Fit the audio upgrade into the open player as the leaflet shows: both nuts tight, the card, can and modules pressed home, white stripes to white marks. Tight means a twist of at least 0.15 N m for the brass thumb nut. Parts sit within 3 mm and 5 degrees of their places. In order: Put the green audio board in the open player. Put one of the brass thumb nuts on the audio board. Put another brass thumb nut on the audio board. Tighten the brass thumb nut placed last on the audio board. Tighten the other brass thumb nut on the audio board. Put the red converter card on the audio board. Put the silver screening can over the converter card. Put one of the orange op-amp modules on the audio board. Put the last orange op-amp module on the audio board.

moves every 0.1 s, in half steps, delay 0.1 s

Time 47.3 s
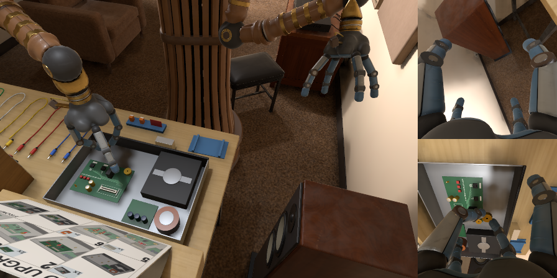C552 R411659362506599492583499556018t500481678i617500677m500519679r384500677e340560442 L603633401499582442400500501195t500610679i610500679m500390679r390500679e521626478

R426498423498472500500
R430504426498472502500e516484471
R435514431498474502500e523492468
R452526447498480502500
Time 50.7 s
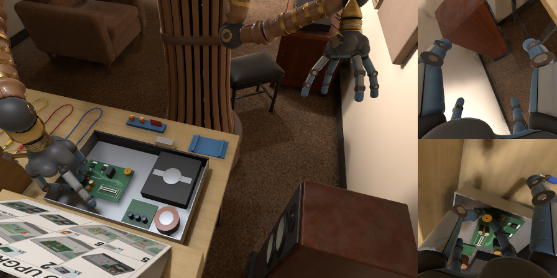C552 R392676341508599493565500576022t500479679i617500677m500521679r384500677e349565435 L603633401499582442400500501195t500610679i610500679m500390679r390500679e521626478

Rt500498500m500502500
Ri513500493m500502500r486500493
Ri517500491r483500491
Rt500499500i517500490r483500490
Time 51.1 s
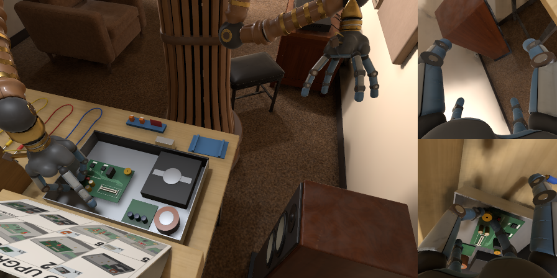C552 R392676341508599493565500576026t500477678i627500671m500523678r373500672e349565435 L603633401499582442400500501195t500610679i610500679m500390679r390500679e521626478

Ri516500489r487500491
Ri512500490r490500492
Ri509500493r492500493
R502484502i504500496e502488492
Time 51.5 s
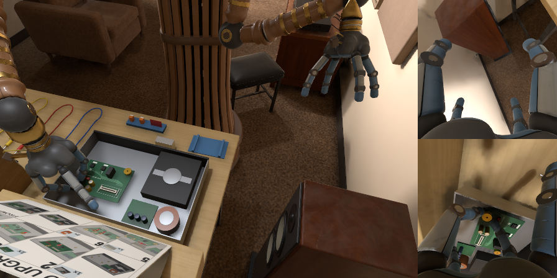C552 R392676341508599493565500576027t500476678i642500662m500523678r361500664e349565435 L603633401499582442400500501195t500610679i610500679m500390679r390500679e521626478

R502460502i503500497r491500492e491476494
R502438509502500502500i505500496e485466495
R510428522507500508500i503500497e485458493
R514438540510500510500i505500496r496500496e489460492
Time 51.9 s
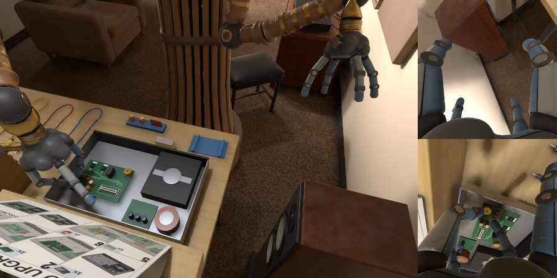C552 R392664343505600495565501576027t500476678i642500661m500523678r355500659e345557435 L603633401499582442400500501195t500610679i610500679m500390679r390500679e521626478

R519464555510500510500i505500496r498500498e490472498
R516484548509500506500r498500498
R509494524505500503500i502500498r497500497
R503498507
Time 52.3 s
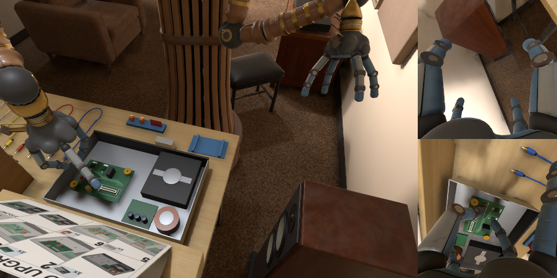C552 R394660352500600499565500576027t500476678i646500657m500523678r356500659e343553436 L603633401499582442400500501195t500610679i610500679m500390679r390500679e521626478

hold
hold
Rt500496502i498500501m500505502r498500498
Rt500475508i490500508m500525507r507500505
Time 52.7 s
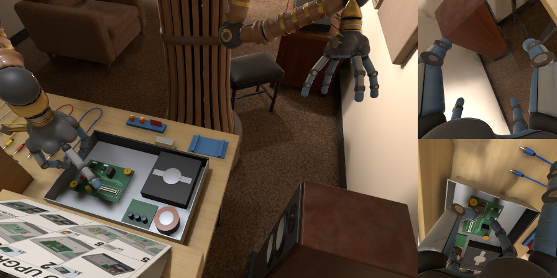C552 R395660352500600500565500576029t500475679i645500658m500524679r356500660e343553435 L603633401499582442400500501195t500610679i610500679m500390679r390500679e521626478

Rt500444508i478500515m500556508r520500513
Rt500437502i470500518m500570501r523500514
Rt500450494i474500513m500560493r522500510
Rt500467492
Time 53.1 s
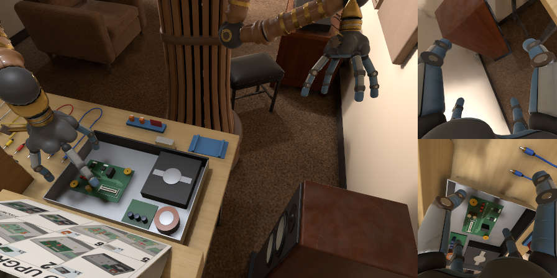C552 R394660352500600500565500576167t500408684i616500676m500594684r384500679e343553435 L603633401499582442400500501195t500610679i610500679m500390679r390500679e521626478

Rr506500500
Rt500492497i498500501
hold
hold
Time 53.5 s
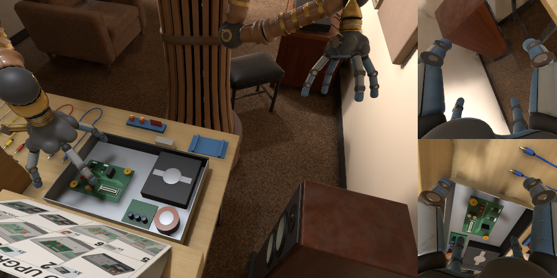C552 R394660352500600500565500576195t500390679i610500679m500609679r391500679e343553435 L603633401499582442400500501195t500610679i610500679m500390679r390500679e521626478

R500498498500494500500t500504500i498500500m500499500r501500500
R499498494500488500500t500511500i492500500m500493500r507500500
R500498492500486500500t500512500i488500500m500489500r512500500
R500498492500488500500t500509500i488500500m500490500r511500500
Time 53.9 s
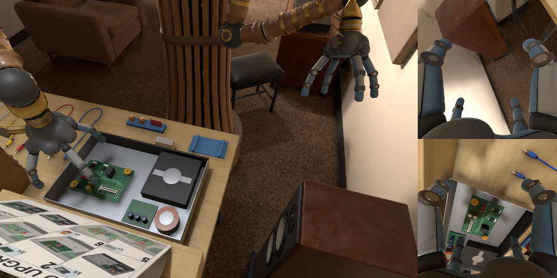C552 R394660350500600500560500580181t500401679i601500679m500602680r398500679e344553434 L603633401499582442400500501195t500610679i610500679m500390679r390500679e521626478

R499498494498488500500t500506500i489500500m500490499r511500499
R499496494498486500500t500505500i488500500m500490500r511500500
R499498494500486500500t500505500i488500500m500490500r511500500
R500498492500488500500t500506500i488500500m500489500r512500500
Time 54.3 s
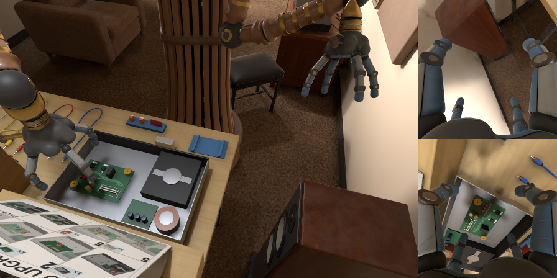C552 R394660348500600500551500586161t500409679i586500679m500589679r413500679e345552433 L603633401499582442400500501195t500610679i610500679m500390679r390500679e521626478

R500500492500488500500t500507500i488500500m500489500r511500500
R500500492500488502500t500508500i488500500m500489500r511500500
R499498494500486502500t500508500i488500500m500489500r512500500
R497498493498486500500t500509500i488500500m500489500r512500500
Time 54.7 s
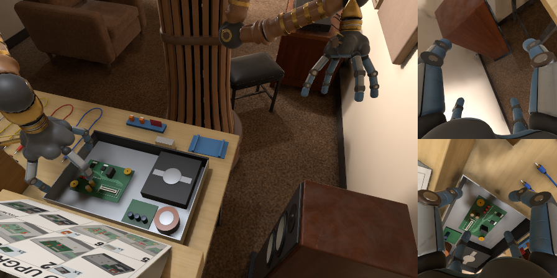C552 R393660346500600501542500591137t500418679i572500679m500575679r427500679e346552432 L603633401499582442400500501195t500610679i610500679m500390679r390500679e521626478

R497500493498488500500t500509500i488500500m500488500r512500500
R499502494500488500500t500509500i488500500m500488500r512500500e511496488
R499502494500488500500t500510500i488500500m500488500r512500500
R499500494500486500500t500511500i488500500m500488500r512500500
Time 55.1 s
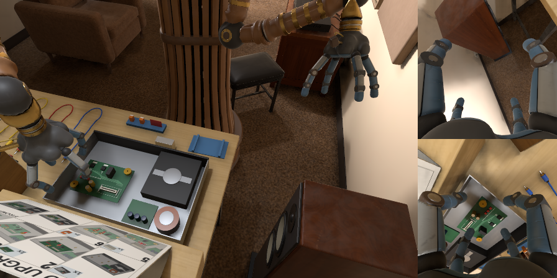C552 R392661344500600500533500594111t500430679i557500679m500561679r441500679e347552430 L603633401499582442400500501195t500610679i610500679m500390679r390500679e521626478

R501502494500486500500t500512500i488500500m500487500r512500500
R499502494500488500500t500512500i488500500m500487500r513500500
R499504494500488500500t500513500i487500500m500487500r513500500
R499504496498488502500t500513500i487500500m500487500r513500500
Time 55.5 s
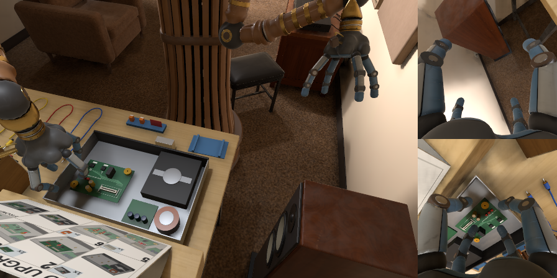C552 R392662342501600501524499597079t500446679i542500679m500545679r457500679e349552429 L603633401499582442400500501195t500610679i610500679m500390679r390500679e521626478

R501506496t500513500i487500500m500487500r513500500
R501508496500498500500t500513500i487500500m500486500r513500500
R501508496t500513499i487500499m500486499r513500499
R500508498t500513499i493500499m500487499r512500499
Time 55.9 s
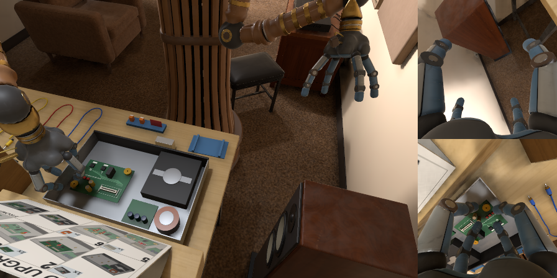C552 R392664341500600500520499598050t500461679i528500680m500531680r470500680e350553429 L603633401499582442400500501195t500610679i610500679m500390679r390500679e521626478

R502506500t500512500i494500499m500493499r506500499
R502506502t500511500i496500500m500495500r504500500
R502512502t500501499i495500498m500495498r505500498
R502518502t500509495i481500491m500481491r519500491
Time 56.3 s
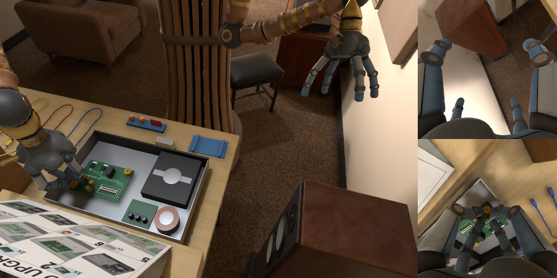C552 R392667341500600500521500598024t500476678i520500678m500520679r480500679e351555428 L603633401499582442400500501195t500610679i610500679m500390679r390500679e521626478

R502520502t500504500i500500501m500499500r500500501
R500518502t500508497i492500495m500491495r508500495
R502510502t500515492i481500487m500480487r519501487
R502502502t500497502i505500503m500505503r495500503
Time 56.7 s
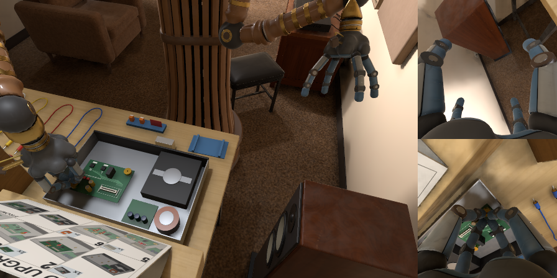C552 R392671341500600501521499598005t500486674i510499673m500510674r490499673e352558428 L603633401499582442400500501195t500610679i610500679m500390679r390500679e521626478

Rt500495503i505501503m500505503r495501503
Rr495501503
Rt500499502i502501503m500502503r498501503
Rt500502501i500500502m500500502r500500502
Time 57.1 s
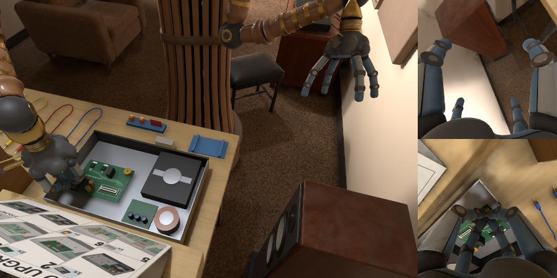C552 R392671341500600500521500598015t500481678i515500677m500515678r485500678e352558428 L603633401499582442400500501195t500610679i610500679m500390679r390500679e521626478

Rt500503501r501500501
Rt500504500i498500500
Rt500502499i496500498m500496498r504500498
Rt500507496i487500493m500487493r513500493
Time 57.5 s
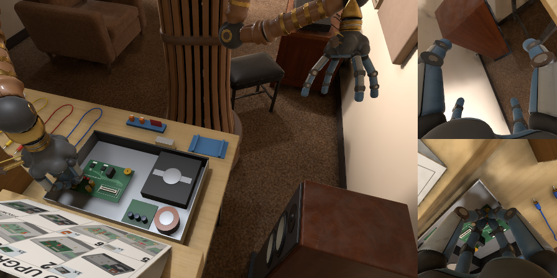C552 R392671341500600500521500598010t500484678i514500678m500514678r486500678e352558428 L603633401499582442400500501195t500610679i610500679m500390679r390500679e521626478

Rt500501499i499500499m500498499r502500499
R502500500t500505498i493501496m500493496r507501496
R502502498500496500500t500500501i500501500m500499500r501501500
R502500500500476500500e510496490
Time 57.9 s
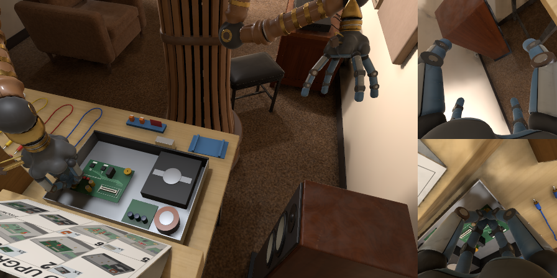C552 R392671340500600500520499598006t500486677i511499677m500512677r489500677e353558428 L603633401499582442400500501195t500610679i610500679m500390679r390500679e521626478

R502498502498454500500
R502496502498442500500t500500501i502500502m500502501r497500501
R502500502500446500500
R502510502500468500500
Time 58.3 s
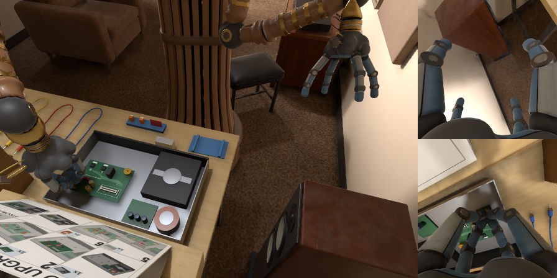C552 R392671340501600500481500598009t500485679i514500679m500514678r486500678e353557427 L603633401499582442400500501195t500610679i610500679m500390679r390500679e521626478

R502520502500488500500e517510489
R502518502
R500512500
hold
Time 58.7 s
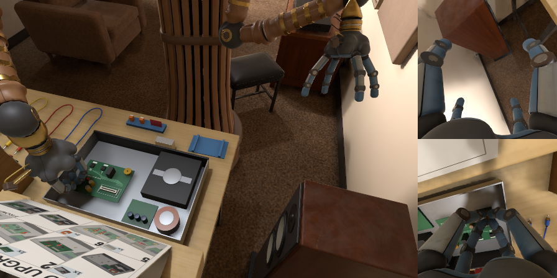C552 R392674340501600500476500597010t500486679i514500679m500515679r487501678e354558427 L603633401499582442400500501195t500610679i610500679m500390679r390500679e521626478

Rr499499502
hold
hold
R500512502500544502500i500500499m499498499r498499502e508550518
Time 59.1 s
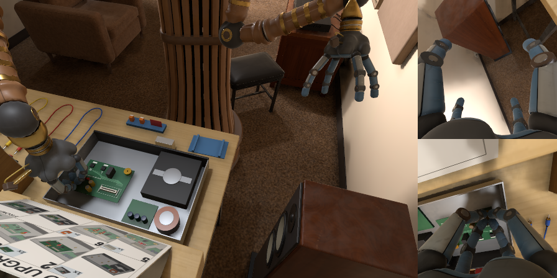C552 R392674340501600500476500597010t500486679i515500679m501515679r487501678e355558427 L603633401499582442400500501195t500610679i610500679m500390679r390500679e521626478

R502512502500588502500e516596540
R501512504500604502500m498497499r497497503e529616549
R500510502500608502500r496497503e547618549
R499510504500608502500i498501500r495497504e557606540
